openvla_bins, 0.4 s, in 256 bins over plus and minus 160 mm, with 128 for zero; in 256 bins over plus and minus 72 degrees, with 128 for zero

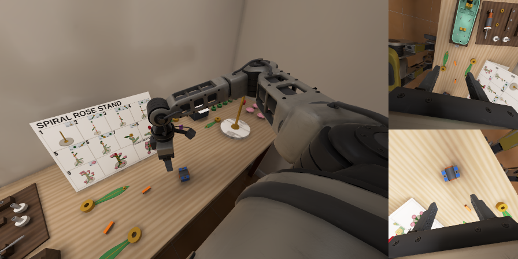R -94 108 486, 0 74 67, 19 66 -73, 76. L -339 142 146, 0 74 67, -64 -52 57, 60. Base. Head -40 42. Camera 547, 0 -74 -67

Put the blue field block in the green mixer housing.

167 163 167 128 122 122 175 128 128 128 128 128 128 138 128 128 128 128 128
